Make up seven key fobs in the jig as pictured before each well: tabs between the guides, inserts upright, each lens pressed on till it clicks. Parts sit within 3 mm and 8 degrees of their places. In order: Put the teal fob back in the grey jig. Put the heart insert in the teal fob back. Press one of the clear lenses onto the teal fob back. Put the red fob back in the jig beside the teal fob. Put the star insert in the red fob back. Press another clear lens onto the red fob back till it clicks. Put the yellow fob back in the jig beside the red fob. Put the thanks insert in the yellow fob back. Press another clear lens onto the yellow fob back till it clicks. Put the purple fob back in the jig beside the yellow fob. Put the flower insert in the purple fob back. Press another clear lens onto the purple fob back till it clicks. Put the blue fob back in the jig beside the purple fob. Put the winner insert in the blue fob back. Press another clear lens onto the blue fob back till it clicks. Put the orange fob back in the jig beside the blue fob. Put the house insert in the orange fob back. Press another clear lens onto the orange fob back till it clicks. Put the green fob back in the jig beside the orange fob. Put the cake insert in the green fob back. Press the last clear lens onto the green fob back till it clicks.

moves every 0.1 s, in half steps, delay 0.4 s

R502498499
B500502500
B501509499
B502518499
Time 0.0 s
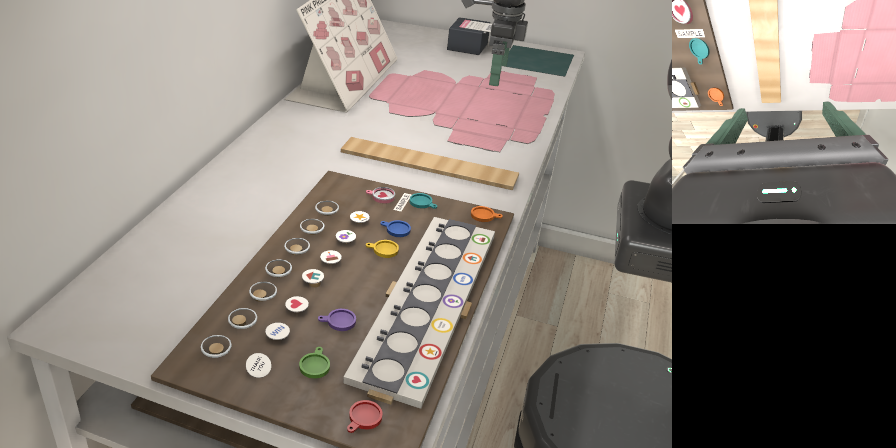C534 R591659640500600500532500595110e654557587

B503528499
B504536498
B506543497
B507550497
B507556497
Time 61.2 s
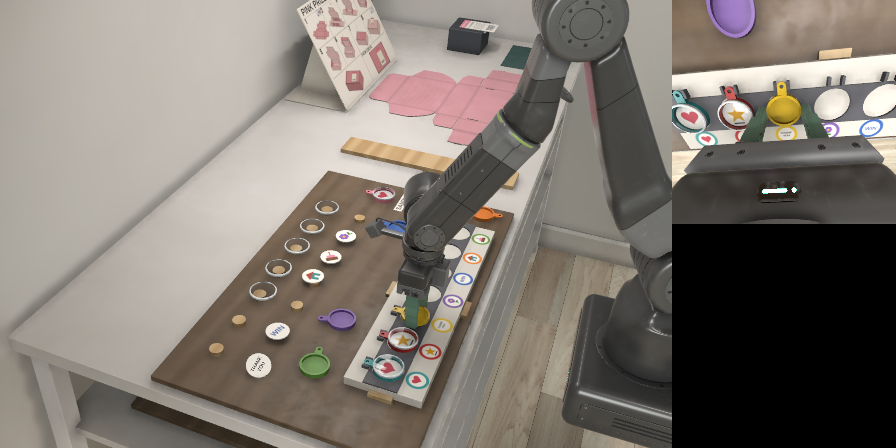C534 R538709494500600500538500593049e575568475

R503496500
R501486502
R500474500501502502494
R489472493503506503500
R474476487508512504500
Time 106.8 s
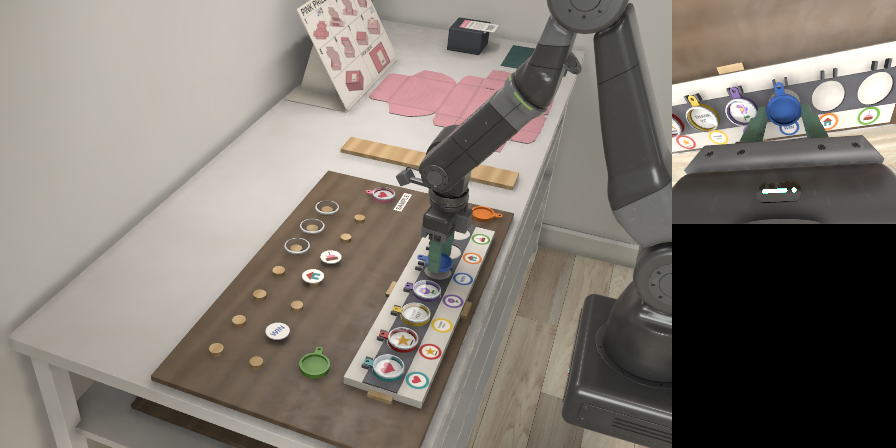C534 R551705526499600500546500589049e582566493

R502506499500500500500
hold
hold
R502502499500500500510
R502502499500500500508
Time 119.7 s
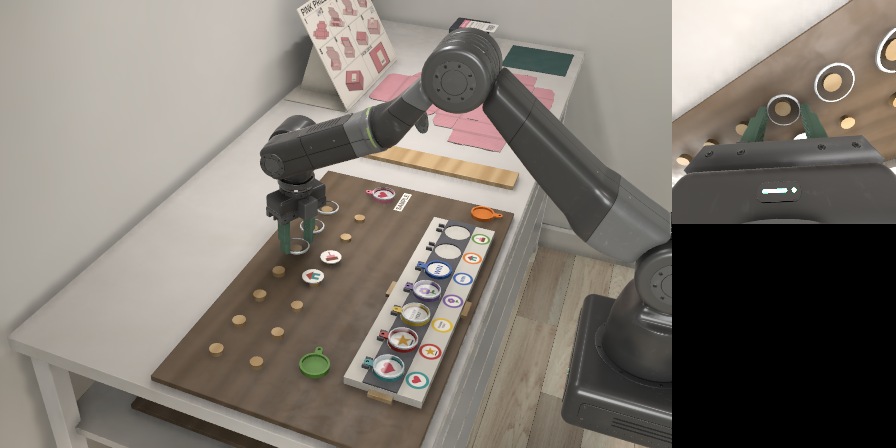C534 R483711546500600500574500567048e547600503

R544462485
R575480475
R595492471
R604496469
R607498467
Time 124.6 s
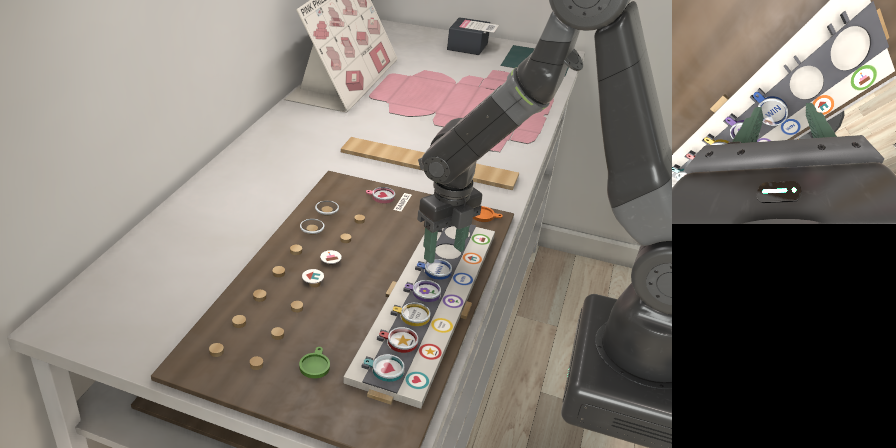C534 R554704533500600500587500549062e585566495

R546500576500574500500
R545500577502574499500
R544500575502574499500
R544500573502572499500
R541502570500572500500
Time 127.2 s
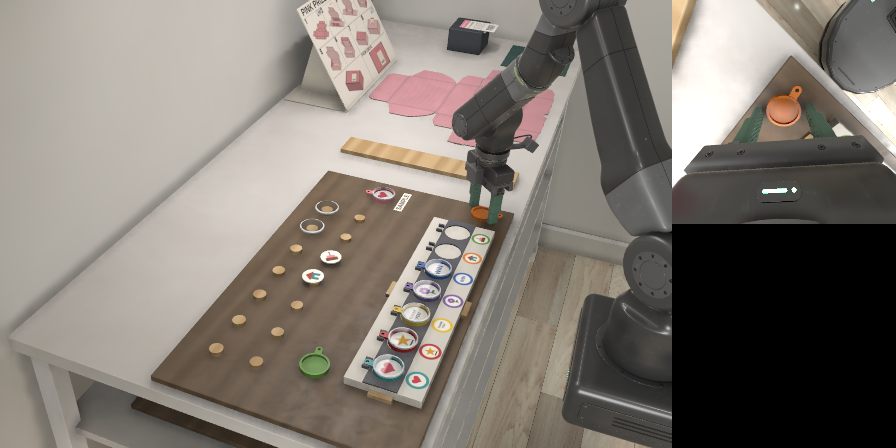C534 R581713581500600500539500408058e593578530

R500496497
R500488497
R500474497500498500500
R500458497500494500500
R499448496500488500500
R497458490500472500500
R493478485500452500500
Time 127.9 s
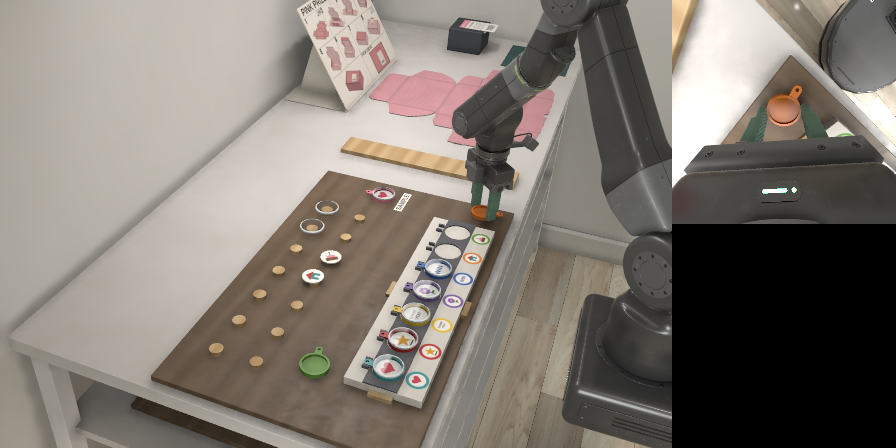C534 R581711581500600500540500408048e594577528

R487494477500438500500
R483498470500430500500
R480498462500426500500
R476498458500426500500
R473498455500426500500
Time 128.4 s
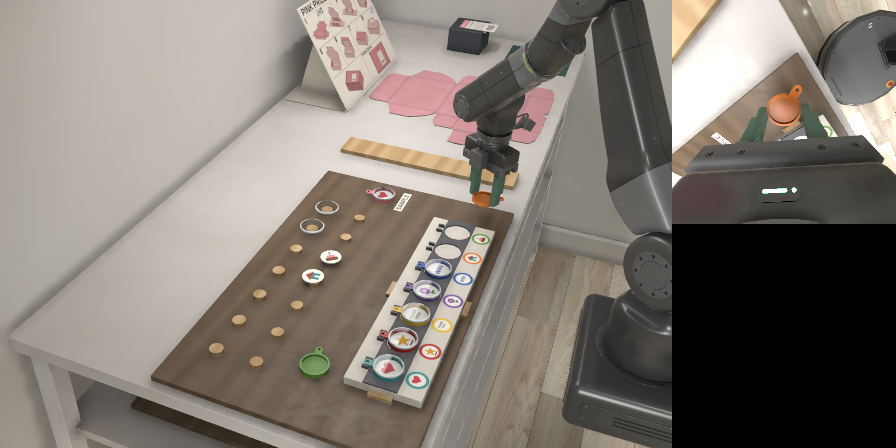C534 R579703578500600500568500427048e596572522

R473498455500426500500
R473498455500426500500
R476500455498426501500
R476500455498426501500
R475498456500426500500
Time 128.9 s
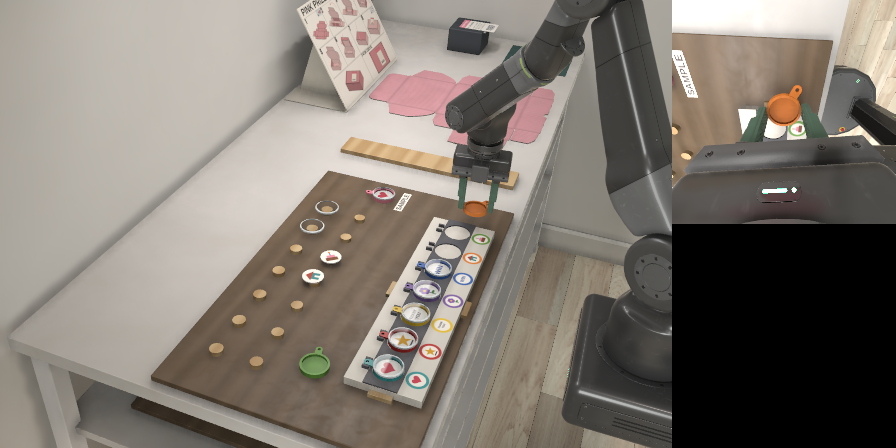C534 R573703568500600500598500481048e594570517

R473498455500426500500
R475500456500426500500
R476502458500426500500
R478502461500426500500
R481502464500426500500
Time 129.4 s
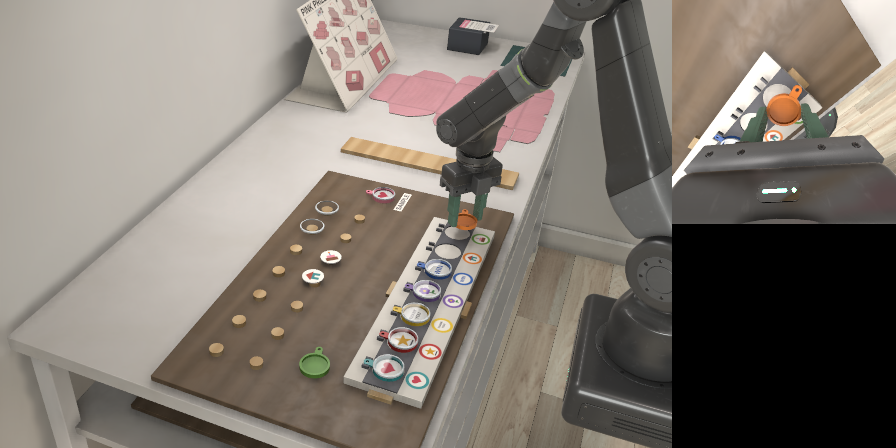C534 R566703557500600500587500549048e591568510

R483504470500426500500
R485504476500428500500
R489504480498430501500
R493502485498442501500
R497500490500456500500
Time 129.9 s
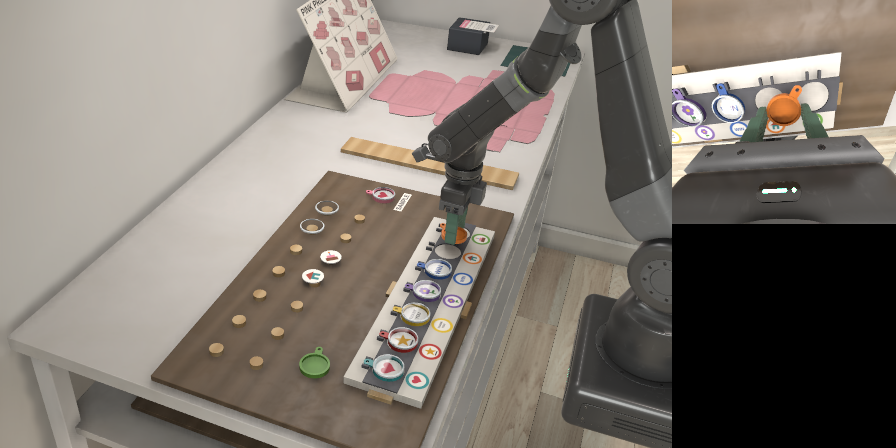C534 R559704545500600501528499596048e587567503

R499500493500472500500
R500500497500486500500
hold
hold
hold
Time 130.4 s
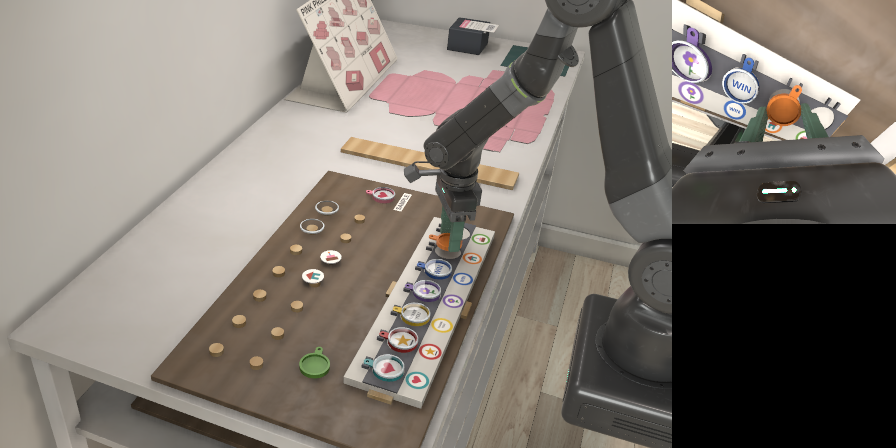C534 R557704542500600500482500598048e586567502

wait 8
R502502499
R503510500
R503518500
R502520499
R502516499
R500510500
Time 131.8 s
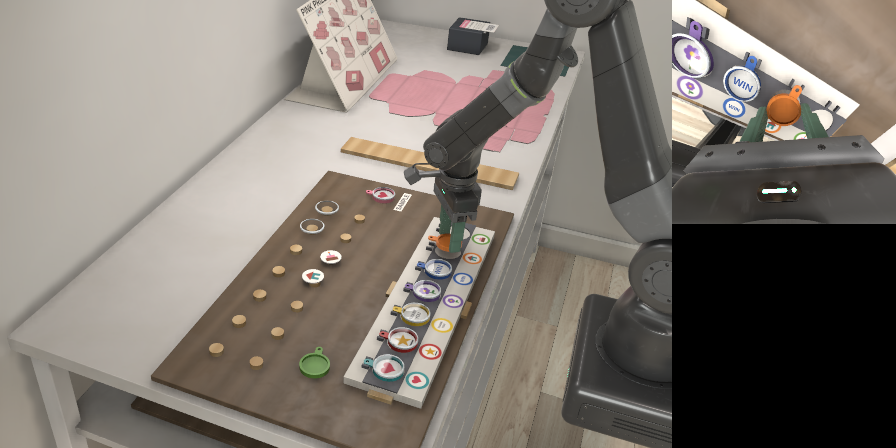C534 R557705542500600500478500598048e586567502

R502504499
R502500499
hold
hold
R502500499500500500510
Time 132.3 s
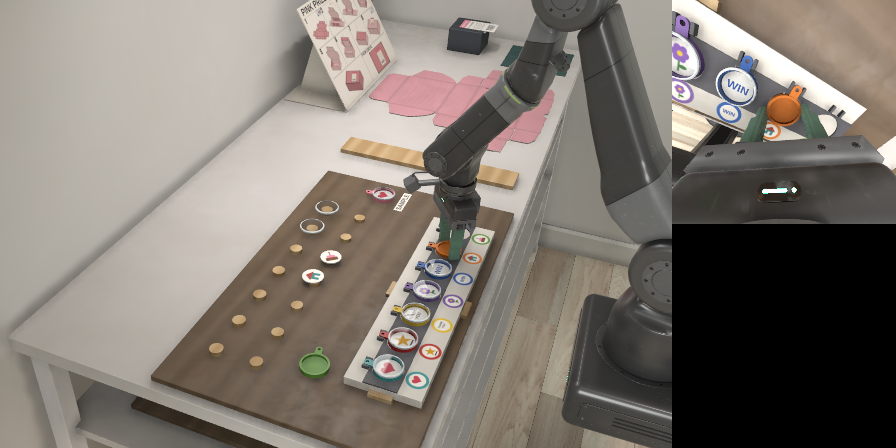C534 R557709542500600500478500598048e583570504

R502500499500500500509
hold
hold
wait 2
R500492500
R500482500
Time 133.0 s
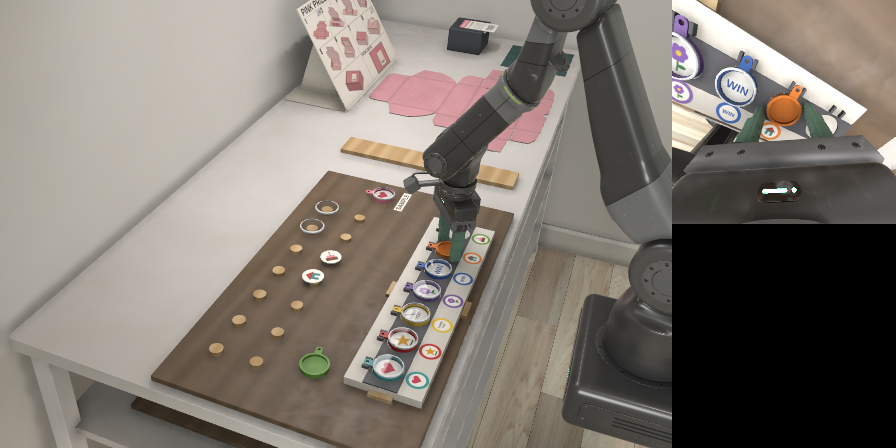C534 R558710542500600500478500598057e582570505

R495474497501502502494
R485474491
R461480488500506500500
R431490479500512500500
R409498474500516500500
R399498471500518500500
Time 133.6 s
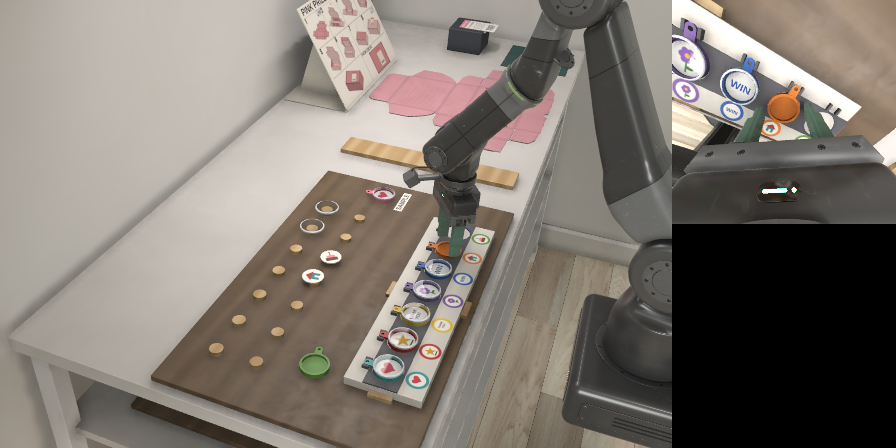C534 R556706542500600500479500598057e584568503

R398498470500520500500
R397498468498520501500
R398500470498520501500
R398502470501522502500
R398506470501522502500
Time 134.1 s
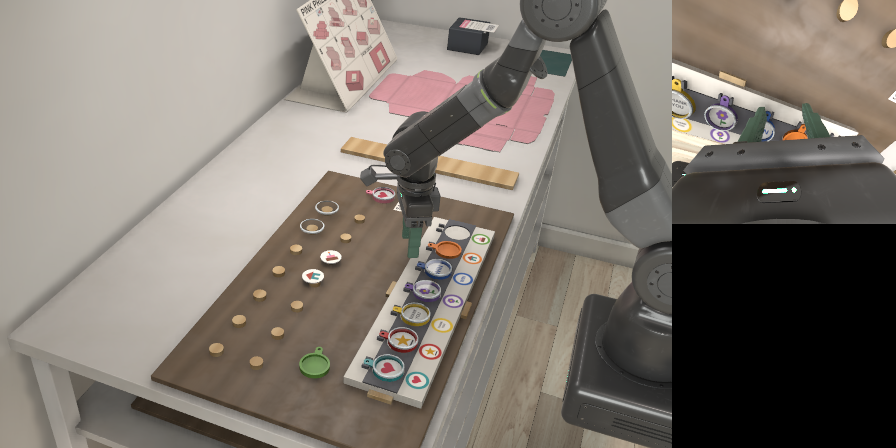C534 R532704535501600501494499600051e574572497

R399510471500520503500
R410512475498516501500
R428512479500512500500
R450510484501508502500
R474504493500504503500
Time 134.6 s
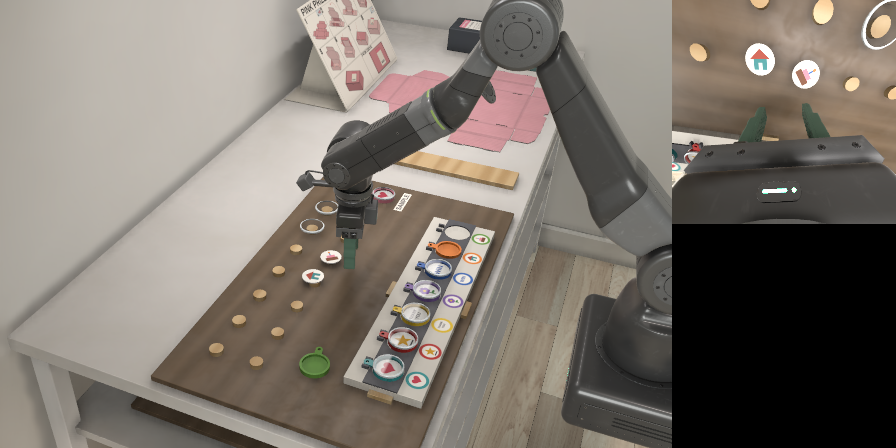C534 R507705527501600501513499599051e563579493

R490500498
hold
R502500499500500500500
hold
hold
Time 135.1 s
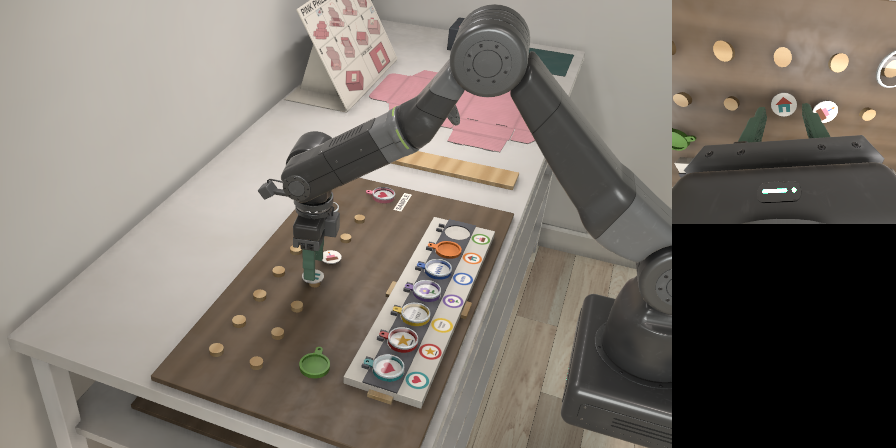C534 R492708523500600500521500598051e553587490

hold
R503502500
R503510500
R503516500
R503520500
R503516500
R502508499
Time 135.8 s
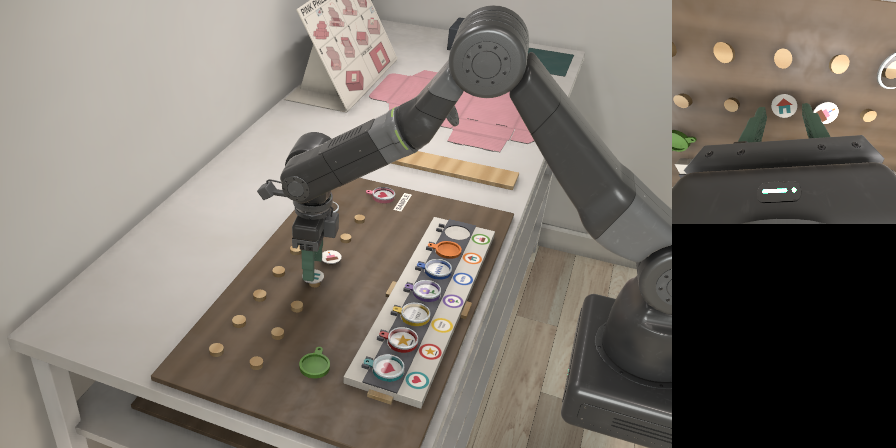C534 R492708523500600500521500598051e553588490

R502502499500500500484
hold
hold
hold
hold
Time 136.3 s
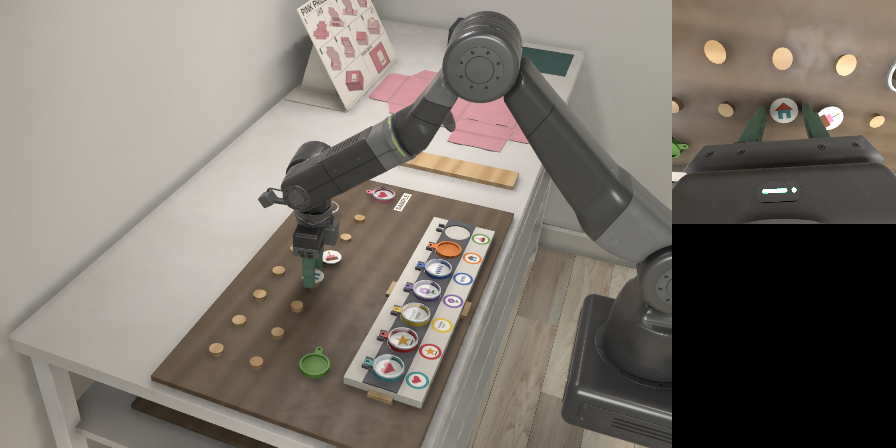C534 R492712523500600500521500598051e551590491

hold
R500492500
R500482500500500500495
R508470501
R522460505
R544462513500502500500
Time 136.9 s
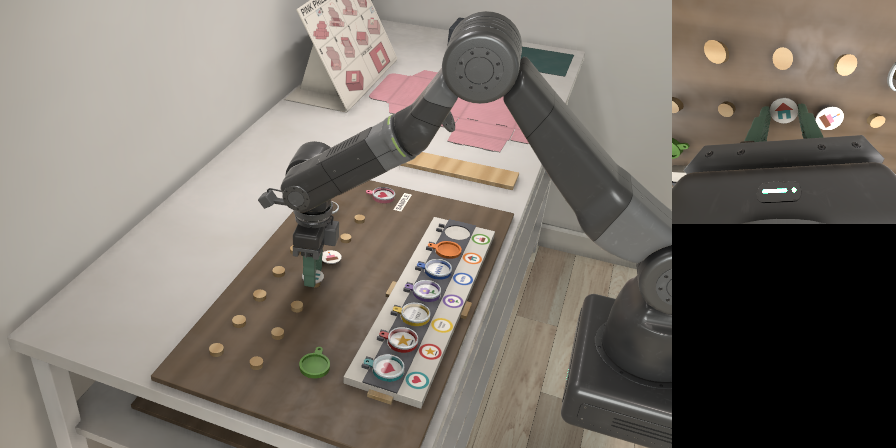C534 R492712523500600500521500598040e551590491

R573478520500504500500
R594492527500506500500
R602498527500508500500
R605498528500510500500
R605498528500512500500
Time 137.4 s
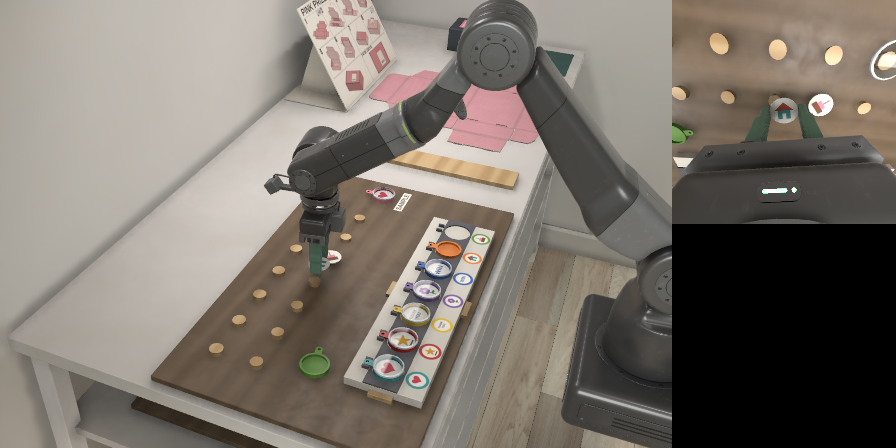C534 R496705524500600500521500598040e557584491

R604500529500512500500
R604500529502510499500
R605502528502508499500
R602504527500508500500
R591506523499506498500
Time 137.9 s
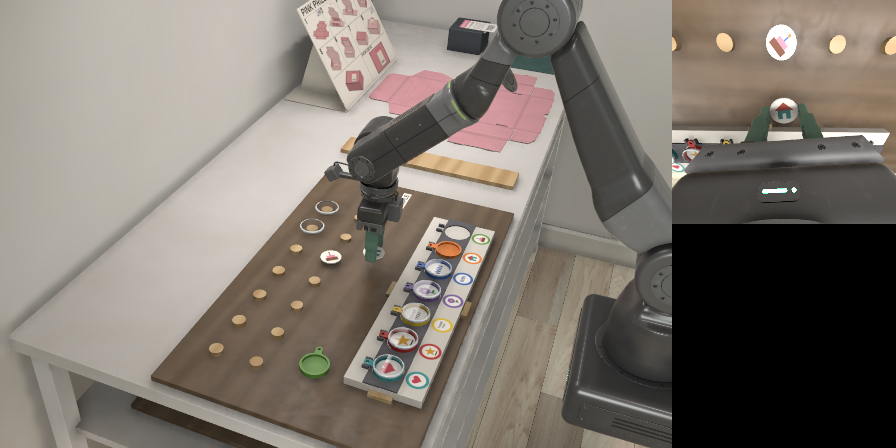C534 R526704533499600500531500595040e573573496

R575504519500504497500
R551504512502502499500
R529502507
R513500503
hold
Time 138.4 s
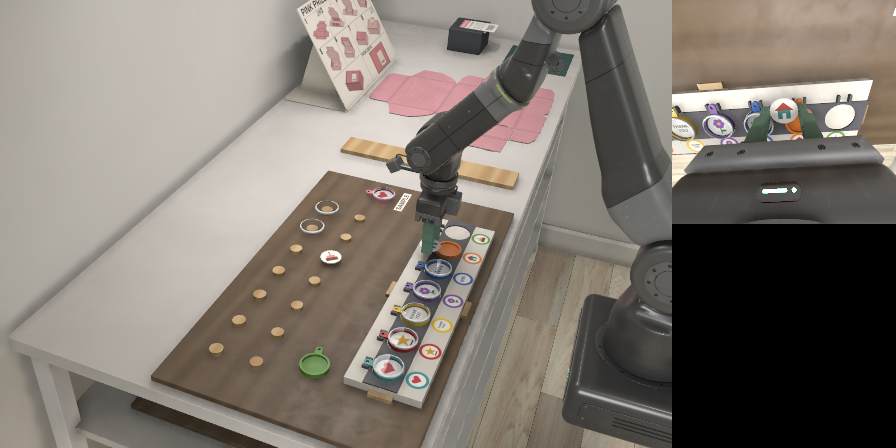C534 R552705541500600500537500593040e584568502

hold
hold
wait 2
R502504499
R502510499
R502512499500502500500
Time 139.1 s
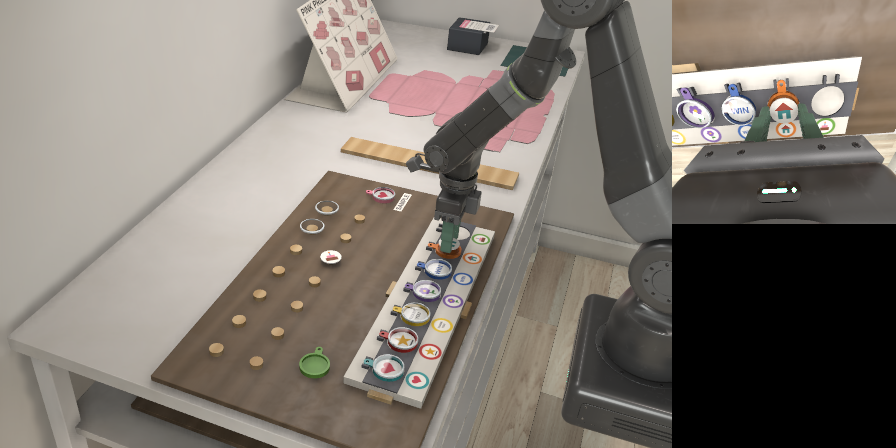C534 R557706542500600500538500593040e585568503

R500508497
R500504497
hold
hold
hold
R502498499500500500510
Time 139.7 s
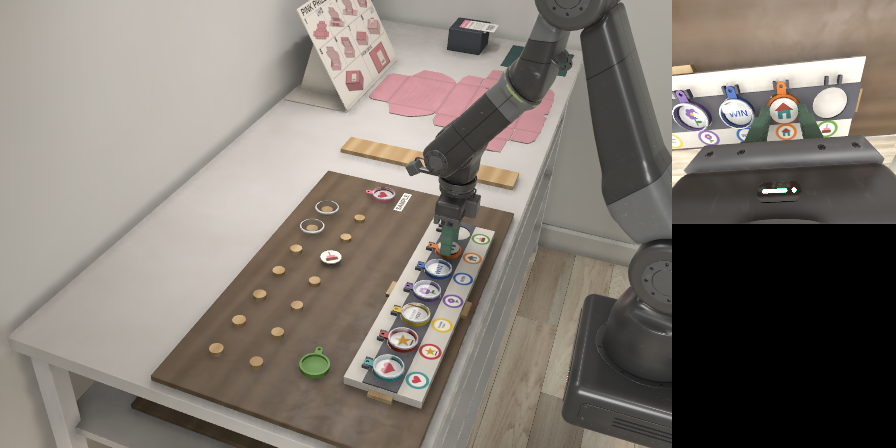C534 R557708542500600500539500592040e583569504

R502498499500500500507
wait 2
R502500499
hold
R502494499
R502482499
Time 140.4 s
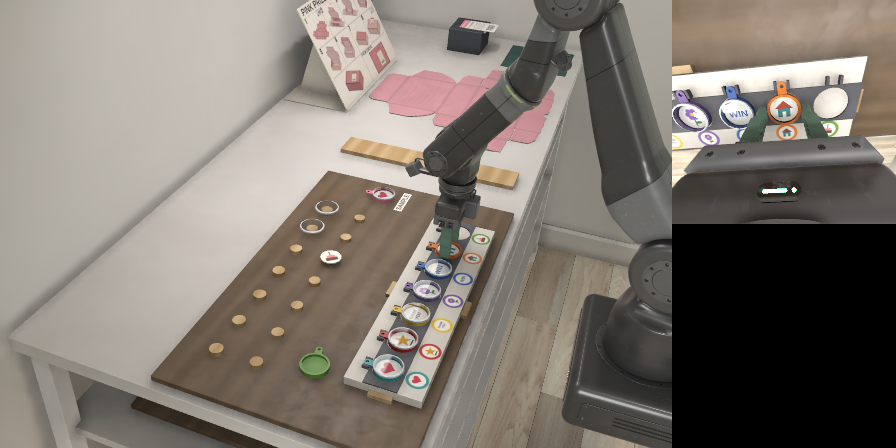C534 R557708542500600500538500592047e583569504

R493476501500500500514
R477480506
R451486516
R423494526
R403498530
